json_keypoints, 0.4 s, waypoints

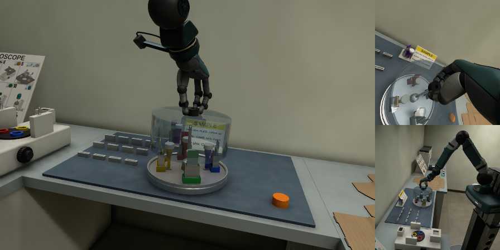R 445 -354 183, 0 1 -100, 71 -70 -1, 26, tips 16 28 123, 21 69 125, 4 70 125. Base. Camera -186 -270 313, 96 -12 -26, -10 -99 7
{"arm": {"points": [444.8, -355.0, 303.2, 428.2, -338.0, 183.3, 461.1, -370.5, 183.1], "thumb": [15.9, 28.2, 123.4], "index": [20.7, 69.2, 125.0], "middle": [3.8, 69.8, 125.3]}, "base": [0.0, 0.0, 0.000]}

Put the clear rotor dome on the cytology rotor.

{"arm": {"points": [444.5, -355.0, 289.2, 433.4, -343.2, 169.3, 455.8, -365.3, 169.2], "thumb": [17.2, 43.5, 119.1], "index": [20.9, 59.6, 122.3], "middle": [4.1, 64.1, 123.6]}, "base": [-0.1, 0.0, 0.000]}
